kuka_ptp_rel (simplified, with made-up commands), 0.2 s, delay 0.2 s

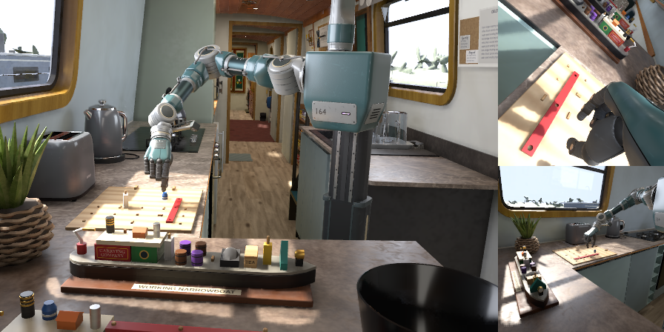R joints 53 102 -86 112 126 -28 -61, 365 -388 68, 3 4 -100, 77 64 5, 17, tips 15 24 124, 15 69 126, 7 43 74, -10 40 66, -22 39 59. Torso joints 809. Base. Camera 1281 546 419, -80 -56 -21, -57 82 4

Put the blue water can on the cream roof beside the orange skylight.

PTP_REL {A1 1.14, A2 0.38, A3 -2.65, A4 -1.69, A5 3.22, A6 -1.29, A7 -5.73}
GRIP(17.2)
